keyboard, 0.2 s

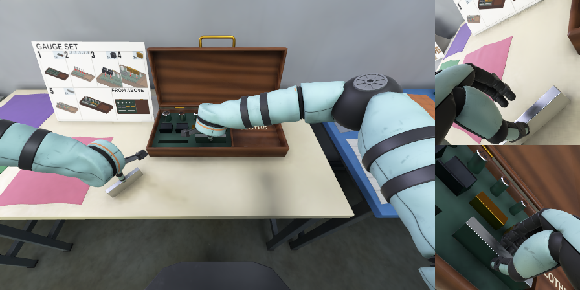R -22 459 416, 1 100 3, -1 -3 100, 8, tips 13 29 104, 18 50 105, 4 50 106. L -294 455 257, 0 100 0, 75 0 -66, 32, tips 12 -17 105, 18 -61 105, 3 -62 105. Base. Head 0 43. Camera 518, 0 77 63, 100 0 0

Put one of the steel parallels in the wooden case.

R> x8 L> x1
